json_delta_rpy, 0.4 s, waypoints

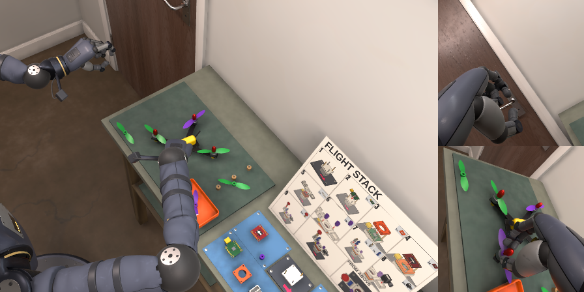R 569 -69 64, 0 0 -100, 68 73 0, 17, tips 15 31 124, 24 62 125, 6 63 126, -10 40 66, -21 40 59. L 599 271 209, 81 -10 -58, -58 7 -81, 10, tips 18 -29 106, 18 -65 108, 6 -44 74, -10 -40 66, -21 -39 60. Camera 176 -637 1246, 39 38 -84, 76 -64 6

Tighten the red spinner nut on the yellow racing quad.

{"right": {"position": {"x": 1.3, "y": -2.2, "z": -0.5}, "rotation": {"roll": 0.0, "pitch": 0.0, "yaw": 32.9}, "thumb": {"thumb_x": 0.0, "thumb_y": -1.1, "thumb_z": 0.5}, "index": {"index_x": 0.0, "index_y": -0.1, "index_z": 0.0}, "middle": {"middle_x": 0.0, "middle_y": 0.6, "middle_z": -0.6}, "ring": {"ring_x": 0.0, "ring_y": 0.0, "ring_z": -0.9}, "little": {"little_x": 0.4, "little_y": -0.8, "little_z": 0.5}}, "left": {"position": {"x": 0.3, "y": -0.1, "z": -0.2}, "thumb": {"thumb_x": -0.3, "thumb_y": 0.7, "thumb_z": 0.1}, "index": {"index_x": 0.0, "index_y": 0.1, "index_z": 0.1}, "middle": {"middle_x": 0.0, "middle_y": -0.1, "middle_z": 0.2}, "ring": {"ring_x": -0.1, "ring_y": -0.3, "ring_z": 0.1}, "little": {"little_x": 0.6, "little_y": 0.0, "little_z": -0.5}}}
